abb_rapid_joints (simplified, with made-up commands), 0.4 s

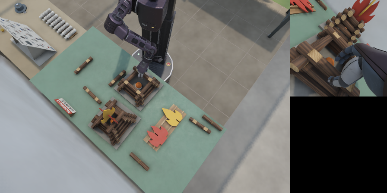R joints 114 -2 -115 107 74 -79 126, 453 90 138, 1 -1 -100, 97 -26 1, 40, tips 13 13 104, 20 65 106, 6 66 105, -9 34 54, -18 32 48. Torso joints 611. Base. Camera 939 285 1225, -29 -11 -95, -36 93 0
MoveAbsJ [114.5,-1.6,-115.5,106.6,73.9,-78.9,125.5], v10, fine, tool0;
g_MoveTo 40.4;
Set_thumb [12.5,12.8,104.2];
Set_index [19.8,65.4,105.6];
Set_middle [5.7,66.3,105.4];
Set_ring [-8.6,33.5,54.0];
Set_little [-17.9,32.5,47.7];
Set_torso [611.5];
Set_base [0.0,0.0,0.0];

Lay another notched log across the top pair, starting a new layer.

MoveAbsJ [125.7,5.9,-121.0,105.4,82.8,-69.9,114.2], v200, fine, tool0;
g_MoveTo 40.0;
Set_thumb [12.6,12.4,104.3];
Set_index [19.8,65.3,105.6];
Set_middle [5.8,67.0,104.7];
Set_ring [-8.6,33.6,55.4];
Set_little [-17.7,32.4,49.2];
Set_base [0.0,0.1,0.0];
